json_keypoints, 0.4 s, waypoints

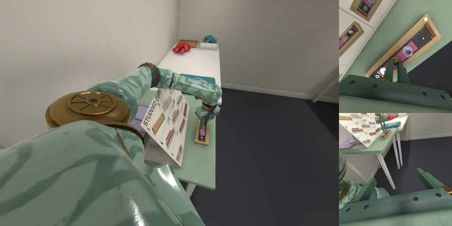R 276 -215 70, 42 81 -42, 89 -45 3, 110. L 500 362 45, 1 -1 -100, 98 -22 1, 12. Base. Head 60 45. Camera 109 70 571, 35 62 -70, 87 -50 0
{"right": {"points": [226.3, -312.2, 120.7, 218.2, -186.4, 68.3, 334.5, -244.5, 72.3]}, "left": {"points": [499.4, 363.2, 165.1, 515.9, 358.4, 45.3, 484.9, 365.4, 45.0]}, "base": [0.0, 0.0, 0.000], "head": [1.048, 0.779]}

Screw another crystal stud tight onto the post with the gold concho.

{"right": {"points": [226.2, -311.8, 120.9, 218.1, -186.1, 68.4, 334.4, -244.2, 72.5]}, "left": {"points": [499.2, 363.7, 164.7, 505.1, 354.1, 44.8, 496.0, 372.0, 44.6]}, "base": [0.1, 0.0, 0.000]}
